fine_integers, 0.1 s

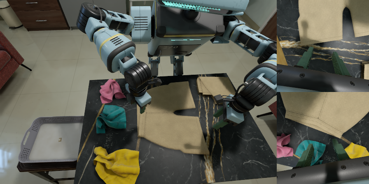R 546 -280 902, 0 2 -100, 84 55 1, 51. L 625 61 886, 3 -21 -98, -91 41 -11, 51. Base. Camera 874 -302 1471, -58 4 -81, 5 100 1
54564,-27967,90246,-14905,-27554,-222,5102,62467,6069,88596,16391,-25589,2961,5102,0,0,0

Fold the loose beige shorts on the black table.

56340,-27766,88946,-16448,-26671,-229,4602,64277,5313,87389,17997,-24398,3386,4602,-1,-1,1
